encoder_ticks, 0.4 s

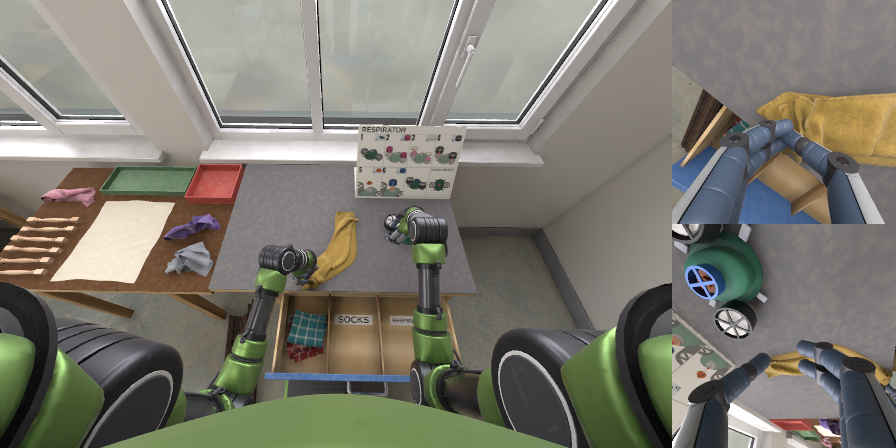R joints 1 -5 121 -1 -64 -153, 530 -195 892, 25 27 -93, -92 37 -14, 29, tips 0 -24 145, 12 22 147, -12 23 147. L joints -14 -14 118 23 -76 139, 395 108 795, -4 5 -100, 58 -81 -7, 0, tips 0 5 144, 12 1 144, -12 -3 146. Torso joints 609. Base. Head 0 57. Camera 102 0 1601, 54 0 -84, 0 -100 0
2063,1988,3429,2037,1316,305,29,0,-24,145,12,22,147,-12,23,147,1894,1892,3386,2315,1184,3629,0,0,5,144,12,1,144,-12,-3,146,609,0,0,2048,2049,2699

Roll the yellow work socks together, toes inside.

2063,1987,3429,2037,1316,305,30,0,-24,145,12,22,147,-12,23,147,1879,1911,3385,2290,1148,3656,0,0,-13,133,12,13,138,-12,13,138,609,0,0,2048,2049,2699
